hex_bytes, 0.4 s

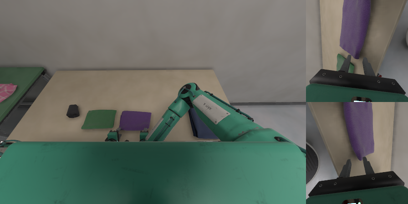R -49 692 197, 0 70 71, 0 -71 70, 37. L -226 691 198, 1 70 71, 1 71 -70, 37. Base. Head 0 57. Camera 1548, 0 84 54, 100 0 0

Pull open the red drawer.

8018AF6E7800800800A958007576D9800800800A8C800800800800800
